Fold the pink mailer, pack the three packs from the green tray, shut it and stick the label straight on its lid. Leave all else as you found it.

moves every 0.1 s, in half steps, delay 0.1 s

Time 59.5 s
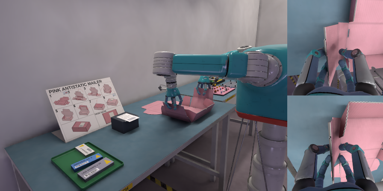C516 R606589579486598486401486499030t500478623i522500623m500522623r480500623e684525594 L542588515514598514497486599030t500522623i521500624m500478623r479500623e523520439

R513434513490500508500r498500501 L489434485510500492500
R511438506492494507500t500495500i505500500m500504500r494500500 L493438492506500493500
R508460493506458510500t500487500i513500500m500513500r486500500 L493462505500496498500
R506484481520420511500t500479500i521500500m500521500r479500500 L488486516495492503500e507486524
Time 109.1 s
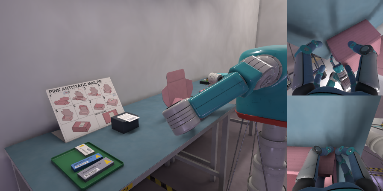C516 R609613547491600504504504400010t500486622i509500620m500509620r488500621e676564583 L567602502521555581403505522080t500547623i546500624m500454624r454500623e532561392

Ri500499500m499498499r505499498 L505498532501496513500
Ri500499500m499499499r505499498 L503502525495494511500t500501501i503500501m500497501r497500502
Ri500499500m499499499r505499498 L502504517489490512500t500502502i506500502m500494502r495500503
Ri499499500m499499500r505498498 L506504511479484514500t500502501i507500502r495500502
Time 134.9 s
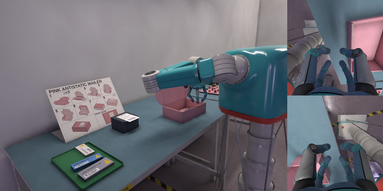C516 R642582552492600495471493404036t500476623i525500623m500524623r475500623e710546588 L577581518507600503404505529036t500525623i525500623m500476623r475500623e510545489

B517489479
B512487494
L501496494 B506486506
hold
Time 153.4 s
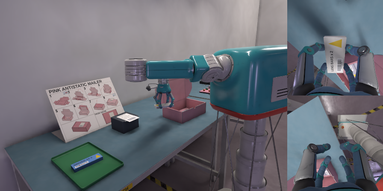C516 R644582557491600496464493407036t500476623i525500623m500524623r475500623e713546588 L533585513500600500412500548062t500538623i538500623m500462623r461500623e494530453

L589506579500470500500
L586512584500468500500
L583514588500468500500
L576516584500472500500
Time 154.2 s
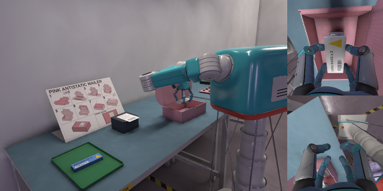C516 R644582557491600496464493407036t500476623i525500623m500524623r475500623e713546588 L565591546500600500400500510062t500538623i538500623m500462623r461500623e510549499

L507500506500498498500
Li484501496r516501497
Li484501496r516501497
L500502498i484501496r516501497
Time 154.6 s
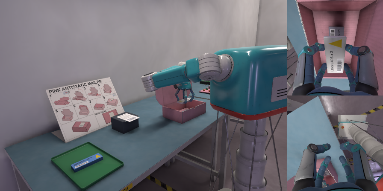C516 R644582557491600496464493407036t500476623i525500623m500524623r475500623e713546588 L566592547501600500400501509062t500538623i538500623m500462623r461500623e511550500

L500526498i484501496r516501497
L498554500i484501496r516501496
L498566500i484501496r516501496
L500566500i484502496r516502496
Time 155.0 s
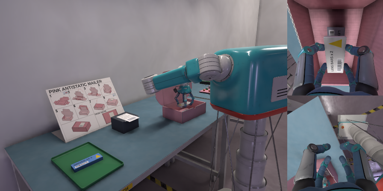C516 R644582557491600496464493407036t500476623i525500623m500524623r475500623e713546588 L565602548501600500400501509062t500538623i538500623m500462623r461500623e512555498

L500550500i484502496r516502496
L500530498t500492498i488501497m500512497r512501497
L500512498t500497499i496500499m500504499r504500499
L500502498t500501500i501500500m500499500r499500500
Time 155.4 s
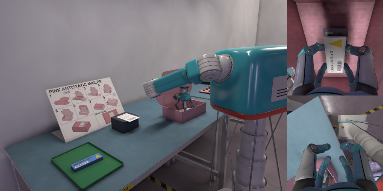C516 R644582557491600496464493407036t500476623i525500623m500524623r475500623e713546588 L565610548501600500400501509064t500539623i539500623m500462623r460500623e513559497

Lt500502500i502500500m500498500r498500500
Lt500503500i503500500m500497500r497500500
Lt500504500i504500500m500496500r496500500
Lt500508500i508500500m500491500r492500500
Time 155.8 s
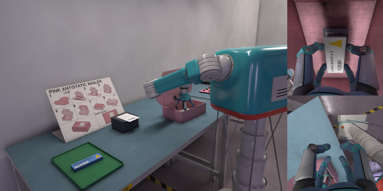C516 R644582557491600496464493407036t500476623i525500623m500524623r475500623e713546588 L565610548501600500400501509072t500543623i543500623m500458623r457500623e513559497

Lt500506500r494500500
Li504500500m500495500
Lr499500500
L500492498
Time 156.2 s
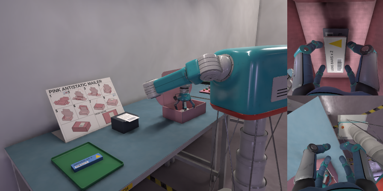C516 R644582557491600496464493407036t500476623i525500623m500524623r475500623e713546588 L565610548501600500400501509083t500548623i548500623m500452623r452500623e513559497

L500468500
L500440500
L502420500e490456516
L499416496t500499500m500501500r501500500
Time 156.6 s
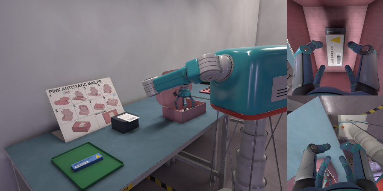C516 R644582557491600496464493407036t500476623i525500623m500524623r475500623e713546588 L565597548501600500400501509083t500548623i548500623m500452623r452500623e511553499

L483432476
L460454450500498500500
L432468417
L411472394
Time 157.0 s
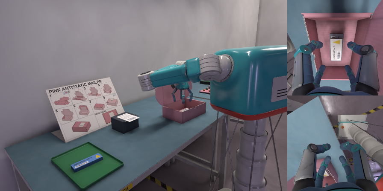C516 R644582557491600496464493407036t500476623i525500623m500524623r475500623e713546588 L556588537501600500400500508081t500547623i548500623m500453623r453500623e503546488

L401478384
L399486383
L401492390498498500500
L402496396
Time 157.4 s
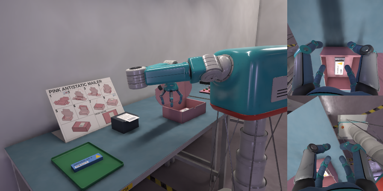C516 R644582557491600496464493407036t500476623i525500623m500524623r475500623e713546588 L532585510501600500400501508081t500547623i548500623m500453623r453500623e494531452

L403498401500498500500
L401498400
L397496400
L392496396e580366454
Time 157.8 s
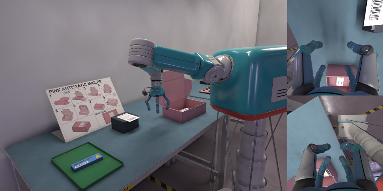C516 R644582557491600496464493407036t500476623i525500623m500524623r475500623e713546589 L510586488501600499400501508081t500547623i548500623m500453623r453500623e506499427

L390498396502498502500e566410470
L388500393
L392502394
L394502397
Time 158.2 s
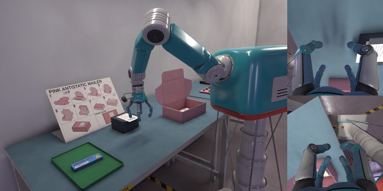C516 R644582557491600496464493407036t500476623i525500623m500524623r475500623e713546588 L489586468501600500400501506081t500547623i548500623m500453623r453500623e517485422

L395504399
L399504402
L404506407500500502500
L409508410
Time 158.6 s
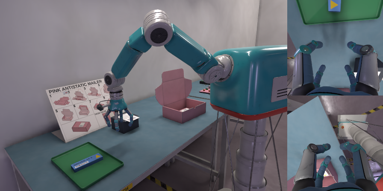C516 R644582557491600496464493407036t500476623i525500623m500524623r475500623e713546588 L466588447501600501400501506081t500547623i548500623m500453623r453500623e515489420

L414508416
L421510423
L422524425
L426542428
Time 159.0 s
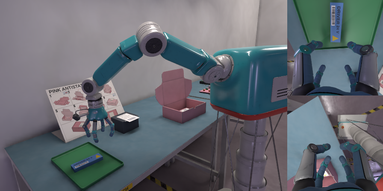C516 R644582557491600496464493407036t500476623i525500623m500524623r475500623e713546588 L446593428501600501400501506081t500547623i548500623m500453623r453500623e508499421

L436552439498500502500
L450550450
L470530471
L488510489499502504500
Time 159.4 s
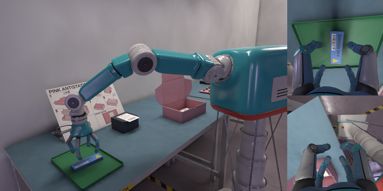C516 R644582557491600496464493407036t500476623i525500623m500524623r475500623e713546588 L437603420502600500400502506081t500547623i548500623m500453623r453500623e501516426

hold
hold
L508528508500502500500i499500500m500501500
L517558516500504500500
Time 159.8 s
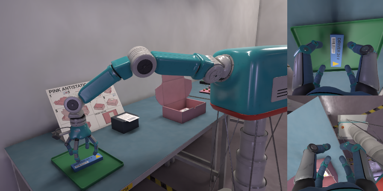C516 R644582557491600496464493407036t500476623i525500623m500524623r475500623e713546588 L437605421500600500400500507081t500547623i548500623m500453623r453500623e500516426

L514560511500504500500
L503540503t500496500i496500500m500504500r505500500
L500520500t500495500i495500500m500505500
L500504498500500500500t500495500i495500500m500505500r505500500
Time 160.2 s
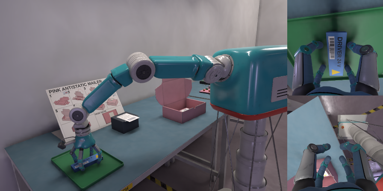C516 R644582557491600496464493407036t500476623i525500623m500524623r475500623e713546588 L439615422500600500400500509076t500544623i545500623m500456623r456500623e499521427

Lt500495500i495500500m500505500r505500500
Lt500495500i495500500m500505500r505500500
Lt500495500i495500500m500505500r505500500
Lt500495500i495500500m500505500r505500500
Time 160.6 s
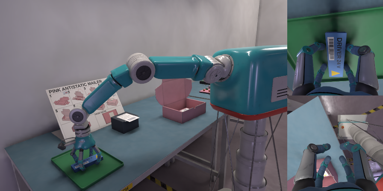C516 R644582557491600496464493407036t500476623i525500623m500524623r475500623e713546588 L439615422500600500400500509065t500539623i539500623m500461623r461500623e499521427

Lt500495500i495500500m500505500r505500500
L500498500t500496500i495500500m500505500r505500500
Lt500501500i501500500m500502500r505500500
Lt500496499i494500499m500506499r505500499
Lt500491498i487500497m500513497r511500497
L500494500t500487497i481500495m500518495r516500496
L500470500i483500495r516500496
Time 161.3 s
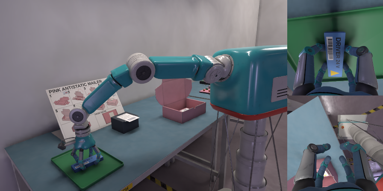C516 R644582557491600496464493407036t500476623i525500623m500524623r475500623e713546588 L439615422500600500400500509056t500534623i535500623m500465623r465500623e499521427

L504440501
L516416512
L531408527
L547416545
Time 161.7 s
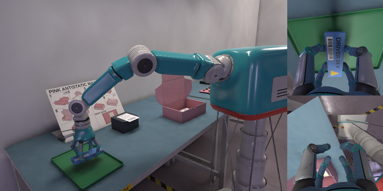C516 R644582557491600496464493407036t500476623i525500623m500524623r475500623e713546588 L441602424500600500400500509054t500534623i534500623m500466623r466500623e504507424

L561432557
L568456564500498498500e540444478
L571478567
L578488575
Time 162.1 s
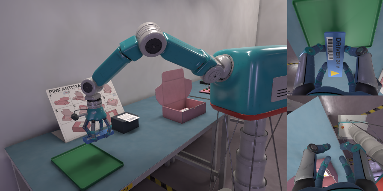C516 R644582557491600496464493407036t500476623i525500623m500524623r475500623e713546588 L455589437500600499400500509054t500534623i534500623m500466623r466500623e512493419

L587488581
L593488588502500498500
L598492593
L603492599
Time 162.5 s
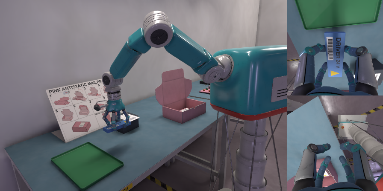C516 R644582557491600496464493407036t500476623i525500623m500524623r475500623e713546589 L474587455500600500400500509054t500534623i534500623m500466623r466500623e517486420

L608492604e494500509
L610492604e479518510
L612494607500500498500
L612496605
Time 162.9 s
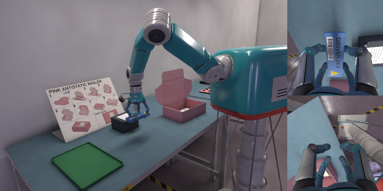C516 R644582557491600496464493407036t500476623i525500623m500524623r475500623e713546588 L498586477500600500400500510054t500534623i534500623m500466623r466500623e513489423

L612498607498498498500
L606496603
L601496600e431658598
L599496598e451646628
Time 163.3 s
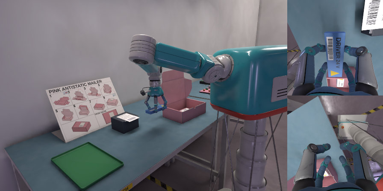C516 R644582557491600496464493407036t500476623i525500623m500524623r475500623e713546588 L521585500500600500400500509054t500534623i534500623m500466623r466500623e497518437

L601498600e477624653
L600504602
L602510604500502500500
L603518607
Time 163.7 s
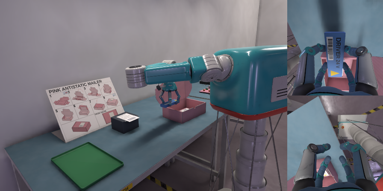C516 R644582557491600496464493407036t500476623i525500623m500524623r475500623e713546588 L543586522500600500400500508054t500534623i534500623m500466623r466500623e497541472

L600522606
L585520590
L565516568502500500500
L537508537
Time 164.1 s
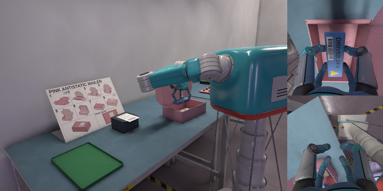C516 R644582557491600496464493407036t500476623i525500623m500524623r475500623e713546588 L563590544500600499400500509054t500534623i534500623m500466623r466500623e510549498

L514500511
hold
hold
L498544502
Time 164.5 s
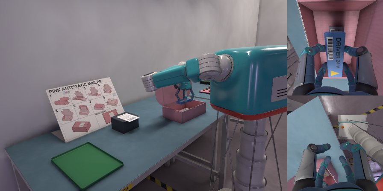C516 R644582557491600496464493407036t500476623i525500623m500524623r475500623e713546588 L566591547500600500400500509054t500534623i534500623m500466623r466500623e511550500

L497586503
L500574500
L500540498t500492498i488501497m500512497r511501497
L500514498t500497499i496500499m500504499r504500499
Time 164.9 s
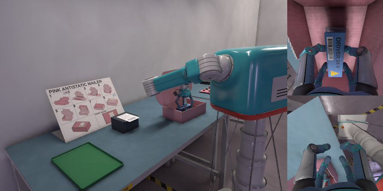C516 R644582557491600496464493407036t500476623i525500623m500524623r475500623e713546588 L565606548500600500400500509055t500534623i534500623m500466623r466500623e513557498

L500502498t500501500i501500500m500499500r499500500
Lt500502500i502500500m500498500r498500500
Lt500503500i503500500m500497500r497500500
Lt500504500i504500500m500496500r496500500
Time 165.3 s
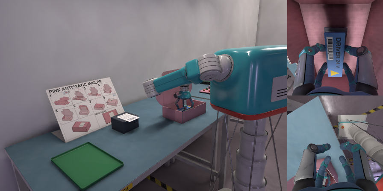C516 R644582557491600496464493407036t500476623i525500623m500524623r475500623e713546588 L565607548500600500400500509059t500536623i537500623m500464623r464500623e513557498

Lt500508500i508500500m500492500r492500500
Li506500500
Lt500504500m500496500r496500500
Li501500500
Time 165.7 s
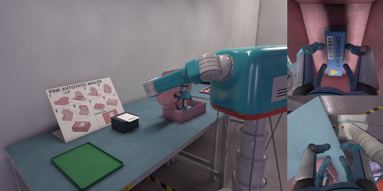C516 R644582557491600496464493407036t500476623i525500623m500524623r475500623e713546588 L565607548500600500400500509073t500543623i543500623m500457623r457500623e513557498

L500494500
L500476500
L500454500
L500436498
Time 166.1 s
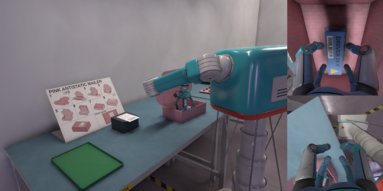C516 R644582557491600496464493407036t500476623i525500623m500524623r475500623e713546588 L565603548500600500400500509074t500543623i544500623m500457623r457500623e512555498

L506426493500502500500t500496500i496500500m500504500r504500500
L521426468501514496500t500488500i488500500m500512500r512500500e489462506
L540432439504528493500t500488500i488500500m500512500r512500500e482448498
L552444421506536493500t500488500i488500500m500512500r512500500e484456497
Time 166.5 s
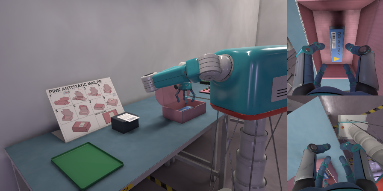C516 R644583557491600496464493407036t500476623i525500623m500524623r475500623e713546588 L568589543502600501401502516061t500537623i538500623m500463623r462500623e509546499

L552456421504534493500t500495500i494500500m500506500r506500500
L532476450501522494500t500496499i494500499m500507498r506500499
L510490482t500497500i497500500m500503500r503500500
Lt500496500i496500500m500504500r504500500
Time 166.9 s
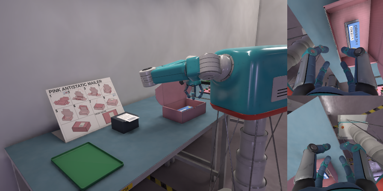C516 R644582557491600496464493407036t500476623i525500623m500524623r475500623e713546588 L577581530506600503407505536043t500528623i528500623m500472622r472500623e509543499

Lt500498499i496500499m500504499r504500499
Lt500493498i489500497m500511497r511500497
Lt500499500i498500500m500502500r502500500 B500500502
Lt500495499i494500498m500506498r506500498 B498500511
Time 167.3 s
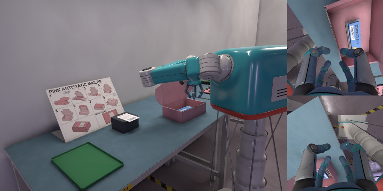C516 R644582557491600496464493407036t500476623i525500623m500524623r475500623e713546588 L577581530507600503407505536030t500522622i521500621m500480621r479500621e509543499

Lt500501501i500500501m500499501r500500501 B495500527
R501496496 Lt500502501i503500501m500496501r497500501 B493500544
R499496496 Li505500502m500495502r495500502 B491501556
L498498500 B489503563
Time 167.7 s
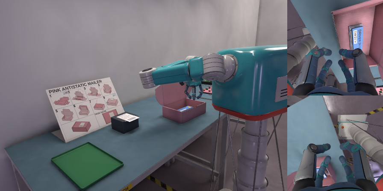C516 R639582555491600495473493404036t500476623i525500623m500524623r475500623e703546594 L574581523506600503404505527032t500523623i522500622m500478622r478500622e509543483

Lr498500501 B489504567
L500498498 B490506565
B492508557
B494510543
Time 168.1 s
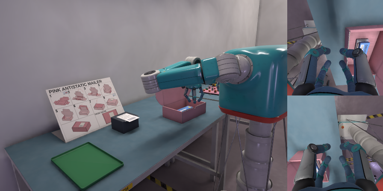C516 R629582551492600494489493401036t500476623i525500623m500524623r475500623e686546599 L571581508506600504401505511036t500524623i525500623m500476623r475500623e513543459

B497511524
hold
R502498500 L502498500
L504496499
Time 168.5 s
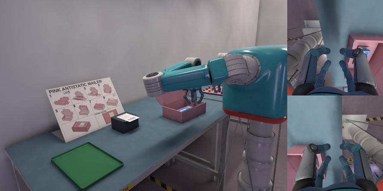C516 R625582550493600493495493400036t500476623i525500623m500524623r475500623e681546601 L569581504506600505400505505036t500524623i525500623m500476623r475500623e514543453

hold
hold
R468482515500500502500t500503500i497500500m500497499r502500500 L468482515502510500500t500497500i497500500m500503500r503500500 B500500500
R436464531501502504500t500503499i496500499m500495498r503500499 L434464530506520501500t500497499i496500498m500504498r505500498
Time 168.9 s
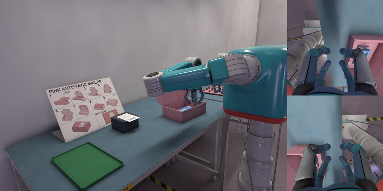C516 R624582550493600493495493400035t500476623i525500623m500524623r475500623e680545601 L569581504506600505400505506036t500524623i525500623m500476623r475500623e513542453

R411452542501502504500t500508497i489500496m500488495r511500496 L409454543508526500500t500498500i497500500m500502500r503500500
R405446549501502504500t500502499i498500499m500498499r502500499 L401448548510532500500t500497499i495500498m500505498r505500498
R411446552500502508500t500505498i492500497m500493497r508500497 L403448550512538503500t500500501i500500501m500500501r500500501
R425452551500504508500t500498501i501500501m500502501r498500501 L414454549512546503500t500497499i496500499m500504499r505500498
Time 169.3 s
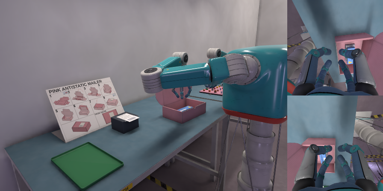C516 R602571562489599494493493400022t500481621i518500621m500517620r482500621e669538600 L546570516507599510405503532028t500521622i520500622m500480622r480500622e511535447

R448460550499512504500t500503500i495500499m500495499r505500499 L429460544512570503500t500501501i502500501m500498501r498500501
R467464546494518499500t500496502i506500503m500506503r495500503e488468499 L441466536510594502500
R480466543491522496500e494460501 L452470532508604502500i502500501m500498501
R484470544489526494500e496466501 L456472533508606502500
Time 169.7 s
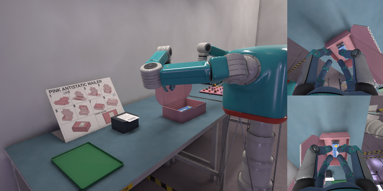C516 R594564571488599492484490402023t500481622i518500622m500517621r482500622e666531600 L534563523512599511434499575029t500521623i521500623m500479623r479500623e512531451

R482478543491522494500 L457478536509608504500e508472537
R476486544495516497500 L458486540507600504500e513472544
R465492550498508500500 L454490549505562503500e517476551
R460500553 L456500552502522500500e521490554
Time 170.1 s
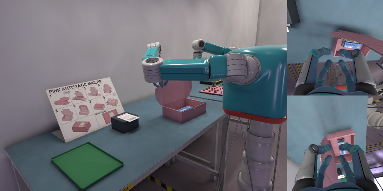C516 R589560581490599488469485406030t500478623i522500623m500521623r479500623e662527599 L524559532516599505502494600030t500521623i522500623m500478623r478500623e515526461

R472500533 L470500532
hold
R503496497 L501496496502500502500
R502496498500502500500
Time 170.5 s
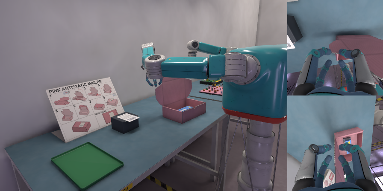C516 R584560587490599488469486406030t500478623i522500623m500521623r479500623e659527598 L519560538516599505507494600030t500522623i522500623m500478623r478500623e516525465

R500498500
R500498498500500500500
R501500496 L502500498
R498516498 L504516499
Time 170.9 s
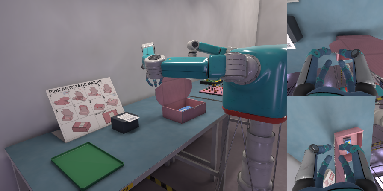C516 R584561587491599488468485406030t500478623i522500623m500521623r479500623e659527598 L519560538516599505507494600030t500522623i522500623m500478623r478500623e516526465

R497536497498498500500 L506536501498498498500
R497544495 L506544501
R497540495500500500500t500504500i496500500m500497500r504500500 L508542500t500495500i496500500m500504500r504500500
R499522496i495500500m500496500r505500500 L506522499i495500500m500505500r505500500
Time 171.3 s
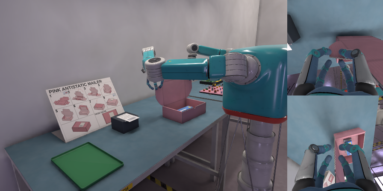C516 R583570586491599487469485406029t500479623i521500623m500521623r479500623e659532597 L520569539517598504506495600029t500521623i521500623m500479623r479500623e516530465

Rt500504500i495500500m500496500r505500500 Lt500494500
Rt500504500i495500500m500495500r505500500 L502498498t500494500i495500500m500505500r505500500
Rt500504500i495500500m500495500r505500500 Lt500495500i495500500m500505500r505500500
Rt500504500i495500500m500495500r505500500 Lt500494500i495500500m500505500r505500500
